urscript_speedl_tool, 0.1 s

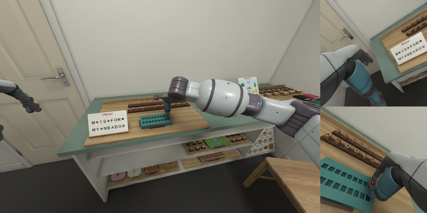R 43 386 563, -1 100 9, -11 -9 99, 12, tips 21 35 153, 23 79 155, 9 56 78. L -444 208 263, 0 100 0, 27 0 -96, 119, tips 22 14 152, 30 -130 154, 6 -130 154. Base. Head -16 31. Camera 1253, 0 52 85, 100 0 0

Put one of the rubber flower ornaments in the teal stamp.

speedl(in_tool([0.045, 0.050, -0.059, 0.00, 0.00, 0.00]), a=5) # right
rq_move(228) # right
set_thumb([0.000, 0.000, 0.000]) # right
set_index([0.000, 0.000, 0.000]) # right
set_middle([0.000, 0.002, 0.038]) # right
speedl(in_tool([0.000, 0.000, 0.000, 0.00, 0.00, 0.00]), a=5) # left
rq_move(0) # left
set_thumb([0.000, 0.000, 0.000]) # left
set_index([0.000, 0.000, 0.000]) # left
set_middle([0.000, 0.000, 0.000]) # left
set_base([0.000, 0.000, 0.00])
set_head([0.00, 0.00])
